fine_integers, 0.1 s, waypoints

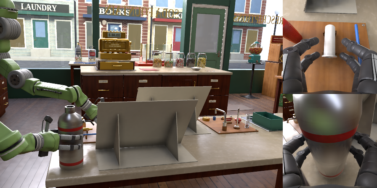R 498 -220 110, 49 84 -25, 86 -50 0, 90, tips 18 -54 147, 18 52 147, -18 51 147, -18 -53 147. L 616 144 39, 69 15 -71, 21 -98 0, 47, tips 19 32 146, 18 -31 147, -18 -31 146, -18 31 146. Base. Camera 737 -1151 493, 4 98 -21, 100 -3 3
49819,-22043,10971,-18111,-10406,-14069,9005,1843,-5386,14719,1842,5219,14679,-1842,5122,14687,-1842,-5271,14674,61559,14388,3941,-28148,-3026,-11634,4675,1867,3194,14643,1842,-3081,14684,-1842,-3093,14647,-1842,3122,14648,0,0,0

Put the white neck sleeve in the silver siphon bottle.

49784,-21999,11011,-18106,-10412,-14077,7140,1842,-2886,14619,1842,1119,14079,-1842,1122,14087,-1842,-1071,14074,61556,14373,3888,-28102,-3147,-11695,4787,1867,3196,14639,1842,-3117,14690,-1842,-3128,14653,-1842,3158,14653,9,27,-3
